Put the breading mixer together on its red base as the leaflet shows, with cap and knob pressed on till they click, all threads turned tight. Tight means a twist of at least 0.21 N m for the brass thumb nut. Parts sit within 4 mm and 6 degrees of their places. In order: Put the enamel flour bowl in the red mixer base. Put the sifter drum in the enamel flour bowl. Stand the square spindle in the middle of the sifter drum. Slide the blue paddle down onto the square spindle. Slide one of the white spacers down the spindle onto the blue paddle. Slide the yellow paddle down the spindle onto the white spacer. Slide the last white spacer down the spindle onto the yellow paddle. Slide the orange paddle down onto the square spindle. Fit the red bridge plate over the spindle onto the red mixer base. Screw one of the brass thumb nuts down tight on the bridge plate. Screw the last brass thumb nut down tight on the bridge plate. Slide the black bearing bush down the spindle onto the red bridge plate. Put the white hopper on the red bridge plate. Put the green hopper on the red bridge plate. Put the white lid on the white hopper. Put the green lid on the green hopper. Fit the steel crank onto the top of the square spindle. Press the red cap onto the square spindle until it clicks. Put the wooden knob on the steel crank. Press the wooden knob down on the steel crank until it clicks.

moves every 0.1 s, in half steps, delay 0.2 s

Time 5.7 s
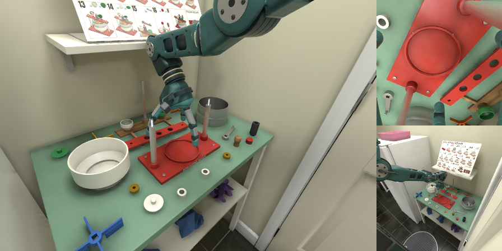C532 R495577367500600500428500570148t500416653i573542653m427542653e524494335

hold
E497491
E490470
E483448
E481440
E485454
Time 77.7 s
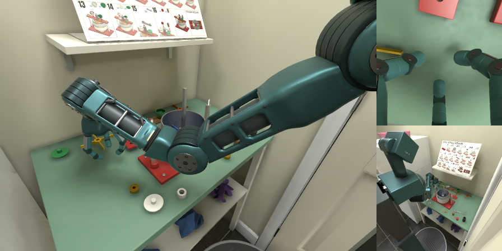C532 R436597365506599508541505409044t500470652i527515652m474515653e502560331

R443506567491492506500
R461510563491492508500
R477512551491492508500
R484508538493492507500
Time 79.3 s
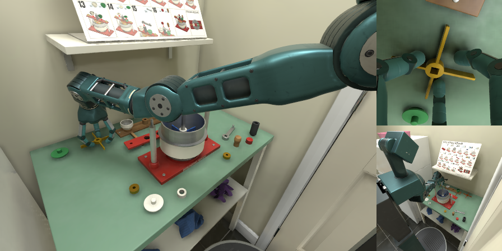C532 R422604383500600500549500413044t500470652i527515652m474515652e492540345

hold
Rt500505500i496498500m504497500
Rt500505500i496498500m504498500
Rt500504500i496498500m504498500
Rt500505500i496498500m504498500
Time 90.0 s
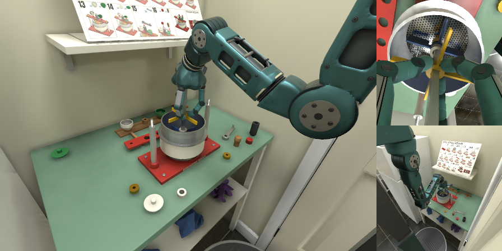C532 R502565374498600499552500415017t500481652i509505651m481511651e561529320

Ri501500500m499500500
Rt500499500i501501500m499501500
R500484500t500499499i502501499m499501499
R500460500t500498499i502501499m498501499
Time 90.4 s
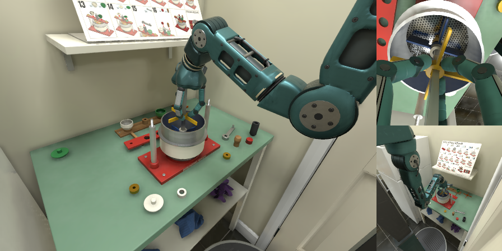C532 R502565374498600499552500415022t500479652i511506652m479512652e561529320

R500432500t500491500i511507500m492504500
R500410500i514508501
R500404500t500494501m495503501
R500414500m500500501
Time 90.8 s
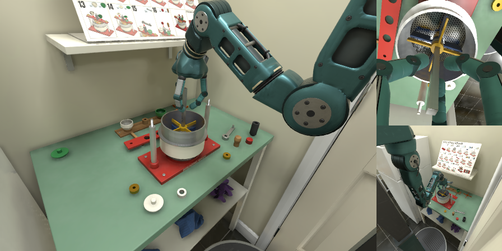C532 R502550374498600500552501415041t500471652i522513652m472516652e557529324

R499434493m502499500
R495454480499502499500m502499500
R490478459499504499500
R488504433500506500500
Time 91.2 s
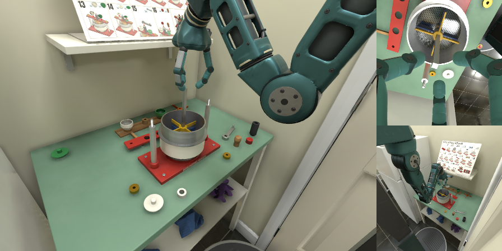C532 R502538372498600499552501415044t500470652i525515652m473516652e549527329

R489536418501508499500i501500500
R494564417501510499500
R499582422500510500500
R502590431500510500500
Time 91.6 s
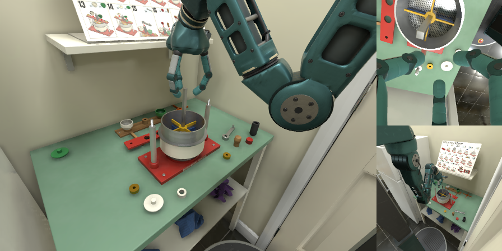C532 R500544357499600500547501412044t500470652i526515652m473515652e555529321

R505594436499510499500
R506598441499510499500
R506600443499510501500
R505598448499510501500
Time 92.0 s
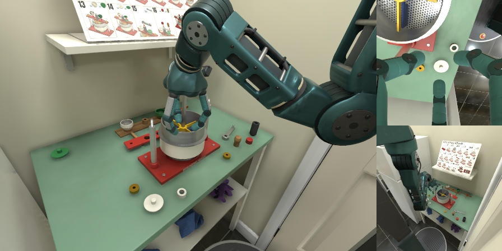C532 R501564343500600501540501408044t500470652i526515652m473515652e569529317

R506590452499510501500
R506580460499508499500
R505564470499506499500
R502548479499506501500
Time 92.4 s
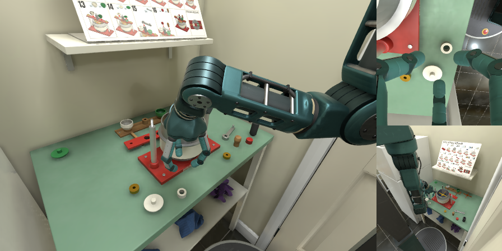C532 R502583333500600500534500406044t500470652i526515652m473515652e574529318

R502528487
R501512493
hold
hold
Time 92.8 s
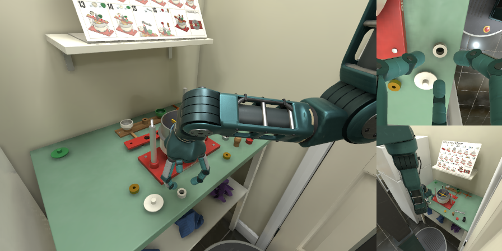C532 R502590330500600500531500405044t500470652i526515652m473515652e574529318

hold
R501520501
R501542501
R501550501
R500546500
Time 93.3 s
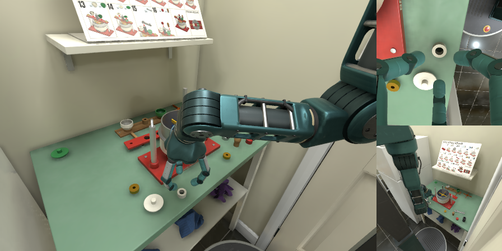C532 R502593330500600500532500405044t500470652i526515652m473515652e574529318

R500540500
R499532499500500500500
R500518500
R500506500
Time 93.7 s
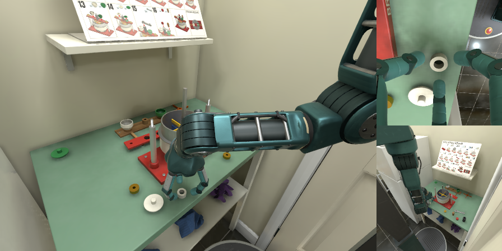C532 R502602330500600500532500405044t500470652i526515652m473515652e572529318

hold
hold
Rt500505500i496498500m504498500
hold
Rt500505500i496498500m504498500
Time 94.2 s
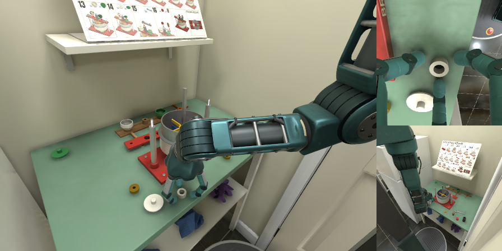C532 R502604330500600500531500405042t500471652i526515652m474515652e572529318

Rt500505500i496498500m504498500
Rt500505500i496498500m504498500
Rt500505500i496498500m504498500
Rt500505500i496498500m504498500
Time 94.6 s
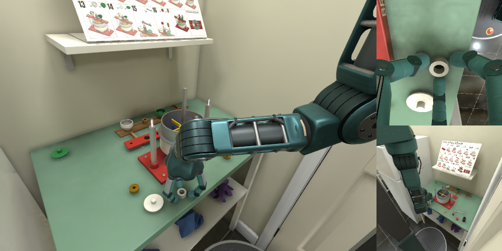C532 R502604330500600500531500405030t500478652i521512652m479512652e572529318

Rt500505500i496498500m504498500
Rt500505500i496498500m504497500
Rt500503499i496498498m504498498
Rt500508495i488493493m512493493
Rt500514492i481489489m519489489
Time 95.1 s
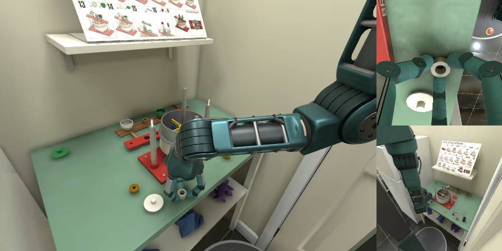C532 R502603330500600500531500405022t500483653i518510653m482510653e572529318

R500488500t500516491i481489488m520489488
R500466503t500515492i481489489m519489489
R501440510
R501418521
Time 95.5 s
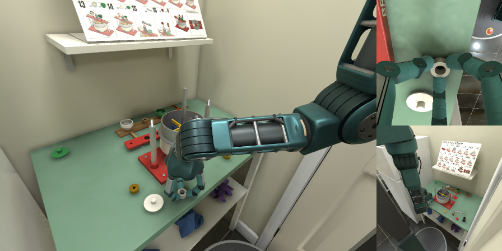C532 R502602330500600500531500405020t500483652i516509651m483510652e573529318

R501406530
R500400537
R501398541
R501398547
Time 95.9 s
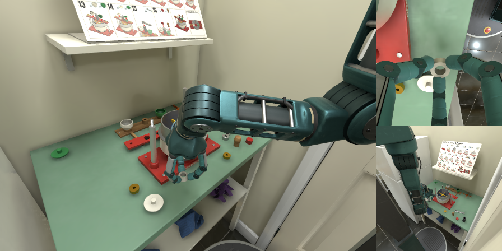C532 R503584335499600500531500405019t500483652i516509651m483510652e574529317

R501400550
R500400551501502499500
R500404554
R497406559
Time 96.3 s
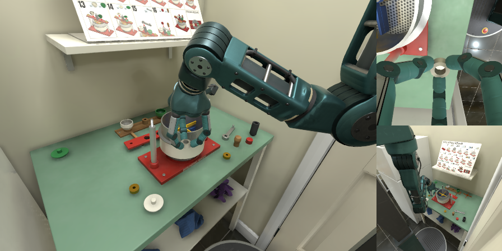C532 R503560346499600500531500405019t500483652i516509651m483510652e568529317

R494412565
R492418569
R492434572
R491456571
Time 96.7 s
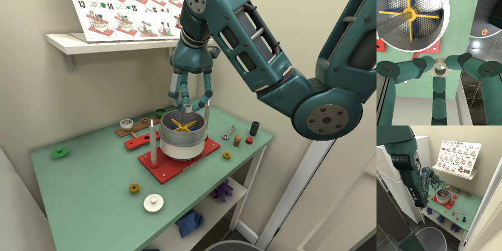C532 R502544357500600500531500405019t500483652i516509651m483510652e552528323

R492478561
R494490548500498500500
R497496531500498500500
hold
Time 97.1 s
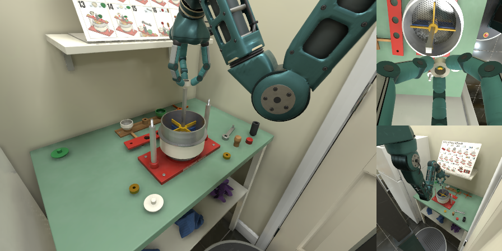C532 R500536371500600500531500405019t500483652i516509651m483510652e544526331

R500500503
hold
hold
R500516500
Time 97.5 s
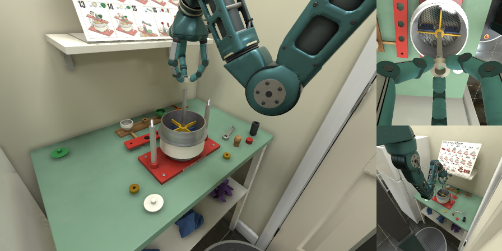C532 R500535374500600500532500405019t500483652i516509651m483510652e543526332

R499530501501500501500
R500532500
R500524500
R500522500
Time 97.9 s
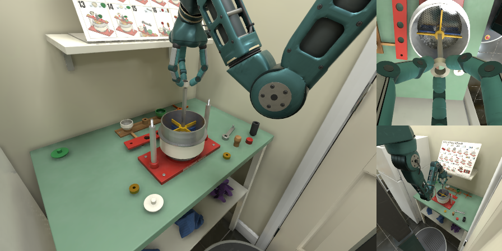C532 R500540374500600500532500405019t500483652i516509651m483510652e546527330

R500528500
R500548500
R501566501
R501576501
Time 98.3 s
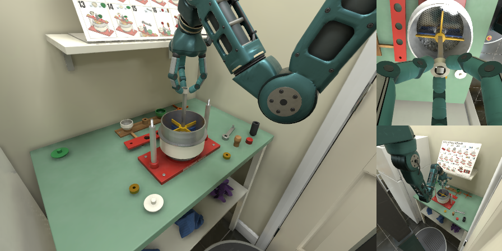C532 R500547374500600500532500405019t500483652i516509651m483510652e550528327

R500576500
R500564500
R500548500
R500526500i482489490m519488489
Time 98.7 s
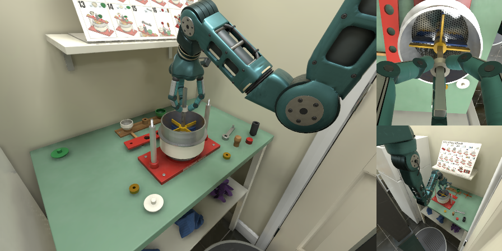C532 R500562374500600500532500405019t500483652i516509651m483510652e556529323

hold
Ri482489490m519488489
Ri482489490m519488489
Rt500511495i486492493m514491492
Rt500504498i495497498m505497498
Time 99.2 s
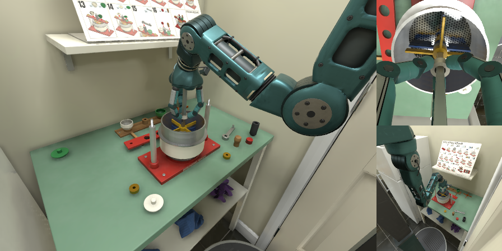C532 R500565374499600500532500405019t500483652i516509652m483510652e558529322

Rt500499500i501500500m499500500
Rt500499500
R500496500t500498500i501501500m499501500
R500472500t500498500i502501500m498501500
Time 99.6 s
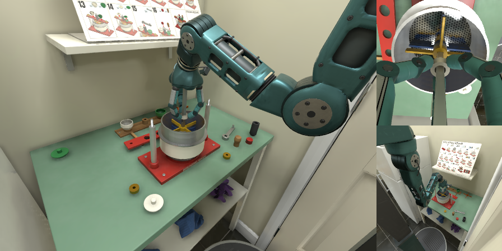C532 R500565374499600500532500405023t500481652i518510652m482511652e558529322

R500446500t500494500i505503500m495503500
R500422500t500490500i508505500m492504500
R500410500i506504500m494503500
R500414500
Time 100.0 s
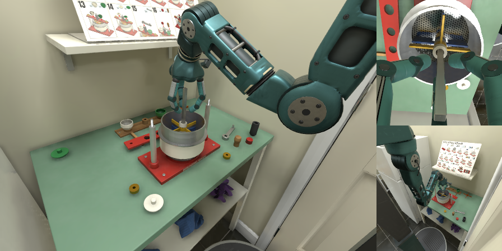C532 R500555374499600501532501405034t500475652i522513652m477513652e554529324

R501428501
R504446507499502501500
R510458518499504504500
R526468544497510508500
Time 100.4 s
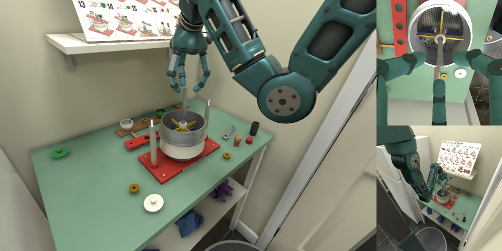C532 R501539375498600500531501405043t500470652i526515652m474515652e547527329

R542474571497516514500t500499500
R553480591497520520500
R557484598496520521500
R551492595494516520500
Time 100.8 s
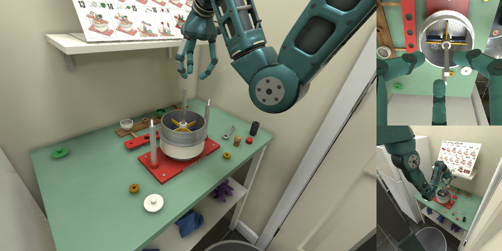C532 R508534388489599499521501402043t500470652i526515652m474515652e547525337

R543496587493514518500
R532500570494510514500
R524502553497508511500
R514502528499504507500
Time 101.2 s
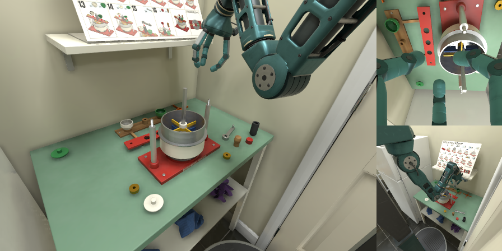C532 R517533406475597495511498401043t500469652i526515652m474515652e551523347

hold
hold
R499500499
hold
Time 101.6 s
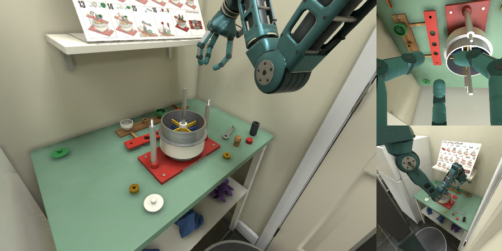C532 R519533409472596495510498400043t500469652i526515652m474515652e553522349

hold
R500502500
R500510500e500508500
R500520500e500520500
R500530500e499532501
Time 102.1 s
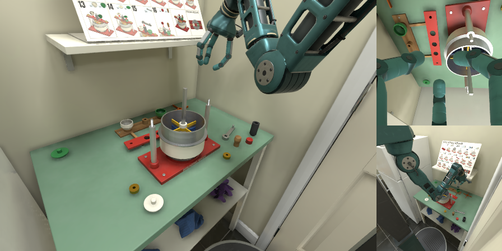C532 R518534409472596495510498400043t500469652i526515652m474515652e553523349

R500538500e500540500
R500548500e500544497
R500554500e501546493
R500552500e501546493
